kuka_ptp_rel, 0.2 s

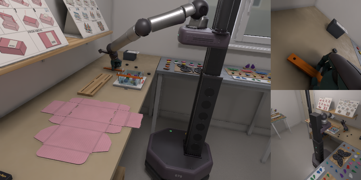R joints -23 110 -64 52 46 46 87, 620 -156 776, 0 0 -100, -4 -100 0, 9, tips 18 29 107, 18 62 108, 6 44 69, -10 41 61, -21 40 55. Torso joints 872. Base. Camera 188 1274 1294, 15 -90 -42, -98 -20 7

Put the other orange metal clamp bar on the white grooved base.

PTP_REL {A1 -0.74, A2 -1.15, A3 0.42, A4 1.95, A5 0.07, A6 -0.36, A7 -1.09}
GRIP(0.0)
SET_middle({middle_x 0.0, middle_y 0.1, middle_z -2.7})
SET_ring({ring_x 0.1, ring_y 0.0, ring_z -2.7})
SET_little({little_x -0.4, little_y -0.2, little_z -1.6})
